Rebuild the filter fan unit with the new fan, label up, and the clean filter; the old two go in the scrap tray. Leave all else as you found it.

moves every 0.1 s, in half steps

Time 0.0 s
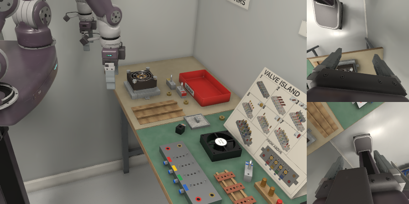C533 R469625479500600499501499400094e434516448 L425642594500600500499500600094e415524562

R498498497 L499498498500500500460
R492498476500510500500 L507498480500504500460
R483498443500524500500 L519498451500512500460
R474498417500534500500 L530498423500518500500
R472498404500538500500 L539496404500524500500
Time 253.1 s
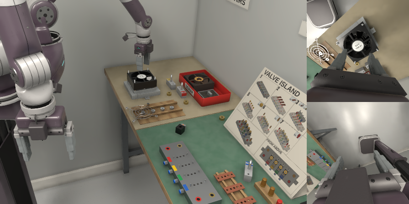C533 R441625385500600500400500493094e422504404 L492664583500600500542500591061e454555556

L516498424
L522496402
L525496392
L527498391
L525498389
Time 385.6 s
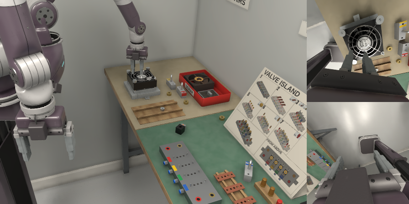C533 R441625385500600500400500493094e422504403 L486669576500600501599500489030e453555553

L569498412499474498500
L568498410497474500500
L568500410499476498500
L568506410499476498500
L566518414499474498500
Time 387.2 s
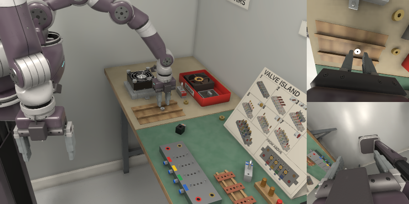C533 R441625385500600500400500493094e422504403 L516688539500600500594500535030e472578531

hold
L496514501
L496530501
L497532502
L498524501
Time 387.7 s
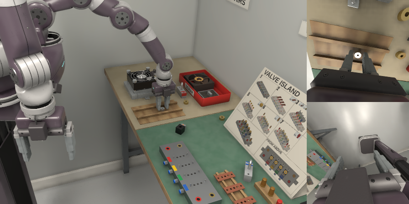C533 R441625385500600500400500493094e422504403 L515694539499600500594501535030e472583531

L500514500
L497508500
hold
hold
L498498501500500500470
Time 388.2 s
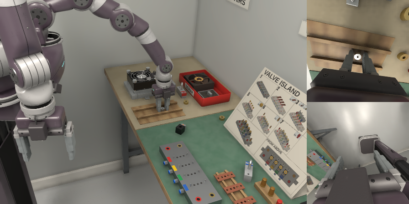C533 R441625385500600500400500493094e422504403 L515696539500600500594500535030e472585531

hold
hold
hold
L497500500
hold
hold
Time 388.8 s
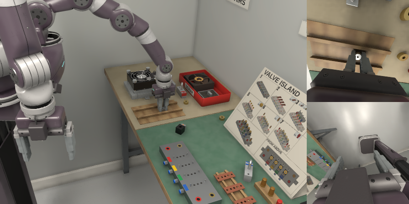C533 R441625385500600500400500493094e422504403 L516696539500600500594500535018e472585531

L497482500500496500500
L497464500500484500500
L498452501500444500500
L498448501500406500500
L497448500500388500500e492462499
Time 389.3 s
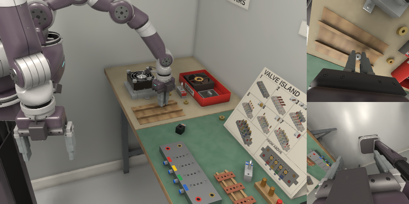C533 R441625385500600500400500493094e422504403 L515687539500600500572500570018e471576531

L498450501498386501500
L498452507498386501500
L495454514500386500500
L494456522500384500500
L491462532499384498500
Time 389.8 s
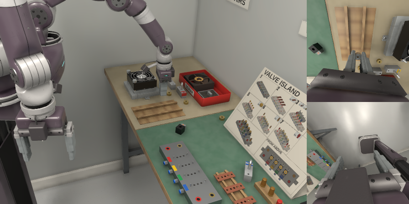C533 R441625385500600500400500493094e423503403 L515674542500600500471500596018e469566532

L490470537499386498500
L488476541498386501500
L487484547498386501500
L488490548500386500500
L488494548500384500500
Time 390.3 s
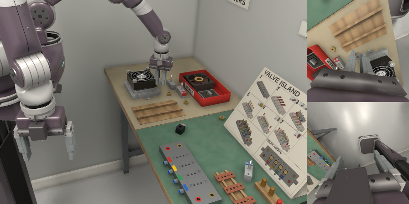C533 R441625385500600500400500493094e423503403 L512669554500600500402500518018e466561539

L487496547500384500500
L487498547500386500500
L487498547500386500500e489508525
Re496504505 L487498547500386500500e488512524
L487498549501386502500
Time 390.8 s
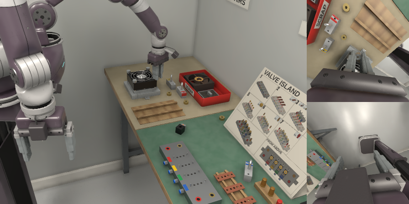C533 R441625385500600500400500493094e422504404 L509668567500600499440499420018e464563546

L486500548501384502500
L488504544502390499500
L492510533502414499500
L494516519500442500500
L496510508500468500500
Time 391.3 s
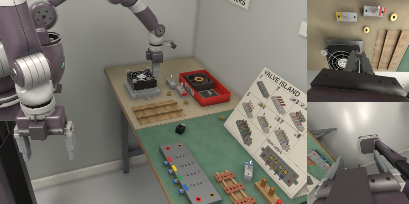C533 R441625385500600500400500493094e422504404 L507671577500600499524499403018e463566552

hold
hold
hold
L499498498
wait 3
L497500500
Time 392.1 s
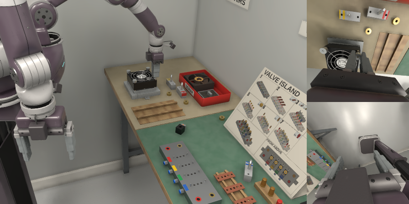C533 R441625385500600500400500493094e422504404 L507672578500600500528500404018e463567552

L497502500
L499504498
L499506498
L497510500
L497510500502500499500
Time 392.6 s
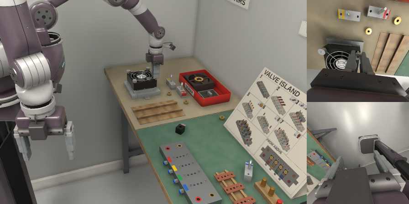C533 R441625385500600500400500493094e422504404 L506674577500600499528500404018e463568553

L499506498
hold
hold
hold
L499500498500550500500
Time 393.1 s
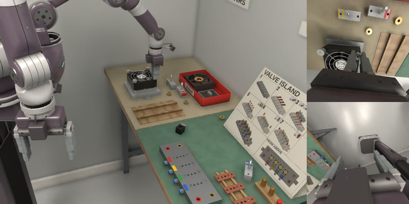C533 R441625385500600500400500493094e422504403 L507674577500600500528500404018e463569553

L497500500500600500500
L497500500500616500500
L497500500500616500500
L497500500500616500500
L498500501502616499500
